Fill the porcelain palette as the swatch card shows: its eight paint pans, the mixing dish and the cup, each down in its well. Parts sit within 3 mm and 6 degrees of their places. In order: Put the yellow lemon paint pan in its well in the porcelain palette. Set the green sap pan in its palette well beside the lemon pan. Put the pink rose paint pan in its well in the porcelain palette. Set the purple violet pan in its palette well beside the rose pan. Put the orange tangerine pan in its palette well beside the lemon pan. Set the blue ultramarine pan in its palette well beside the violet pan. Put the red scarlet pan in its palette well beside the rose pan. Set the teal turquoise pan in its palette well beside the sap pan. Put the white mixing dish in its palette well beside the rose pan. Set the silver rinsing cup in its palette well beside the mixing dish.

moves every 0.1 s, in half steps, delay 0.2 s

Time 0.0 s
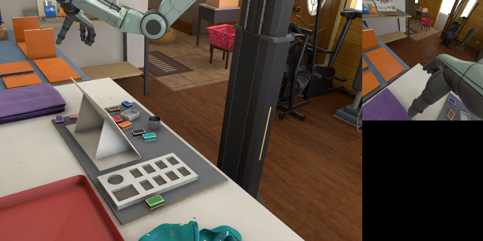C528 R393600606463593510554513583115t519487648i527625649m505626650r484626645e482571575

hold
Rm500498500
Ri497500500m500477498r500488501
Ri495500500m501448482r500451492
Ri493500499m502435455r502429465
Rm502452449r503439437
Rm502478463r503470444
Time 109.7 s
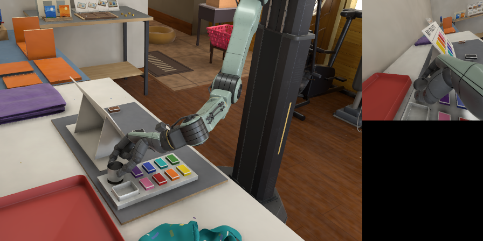C528 R465651455437565458444500583026t520525649i520586650m508555576r486551567e553616535

R497504501500498500500
R499506502
R500510500
R500512500
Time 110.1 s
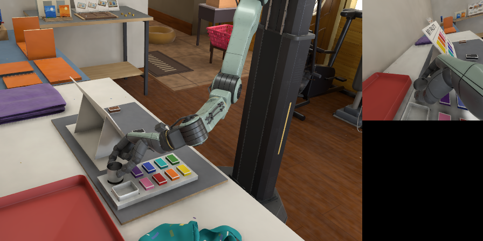C528 R465652455438565457443500582026t520525649i520586650m508555576r486551567e553616535

R500512500
R502508501
hold
hold
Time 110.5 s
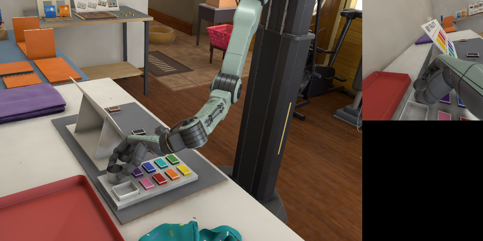C528 R465654455438565457443500582026t520525649i520585650m508555576r486551567e553616535

hold
R498498499
R498496499
R498500499
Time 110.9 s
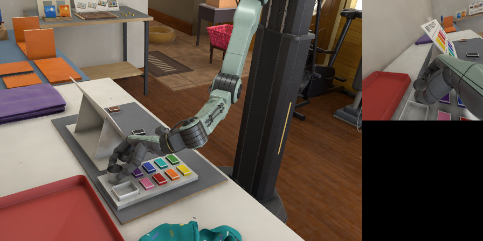C528 R465654455438565457443500582026t520525649i520585650m508555576r486551567e553616535

R500504500
hold
R500500500
hold
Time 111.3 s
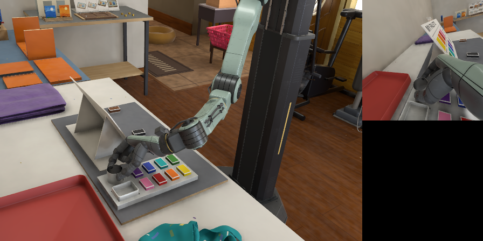C528 R465654455438565457443500582026t520525649i520586650m508555576r486551567e553616535

hold
Rt500507499i501494499
Rt501500500i500499500
Rt500499500i500501500
Rt500499500
Rt500499500i500501500
Rt500499500i500501500
Rt500495500i500505500m500500501r500500501
Rt500495500i500506500m500499506r500498506
Rm500499507r500499506
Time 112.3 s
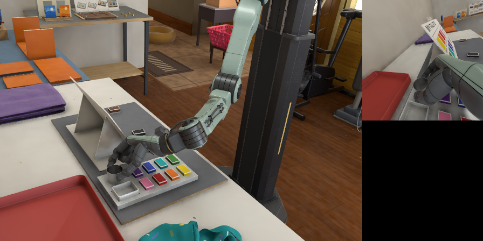C528 R465654455438565457443500582030t520522649i519588650m508555576r486551567e553616535

Rm500500507r500499506
Rm499500507r500499506
Rm499499506r500499506
R500492500m500499505r500499504
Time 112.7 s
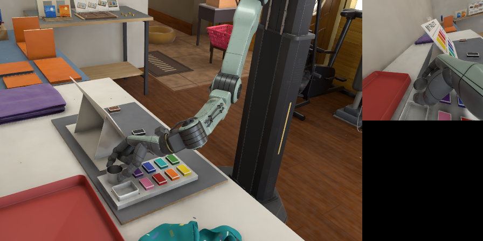C528 R465654455438565457443500582037t520518649i519594650m508554583r487550574e553616535

R500476500
R512460500m500500501r500500501
R531450501
R548446499
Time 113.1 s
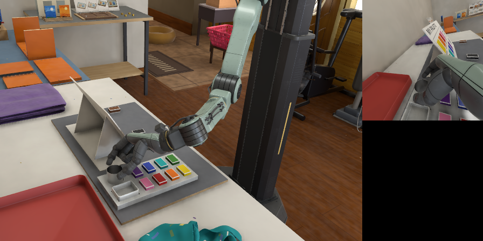C528 R465651455438565457443500582036t520518649i519594650m508553589r487549579e553616535

R560448499
R558460498
R545474498
R529486498
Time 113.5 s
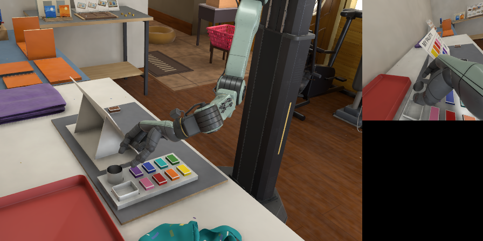C528 R476639455438565457443500582036t520518649i519594650m508553589r487549580e557618536

R514496499
hold
hold
R500500500
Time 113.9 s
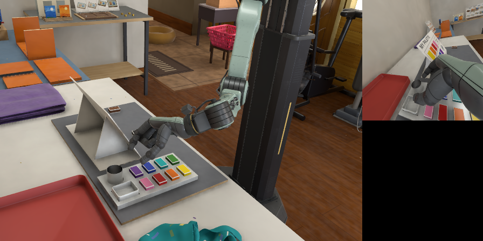C528 R482637454438565457443500582036t520518649i519594650m508553589r487549580e560618536

hold
hold
hold
hold
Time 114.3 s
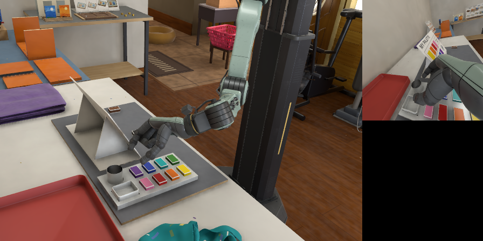C528 R482637454438565457443500582036t520518649i519594650m508553589r487549580e560618536

hold
hold
hold
hold
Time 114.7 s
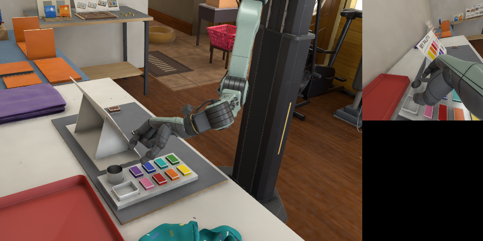C528 R482637454438565457443500582036t520518649i519594650m508553589r487549580e560618536

done
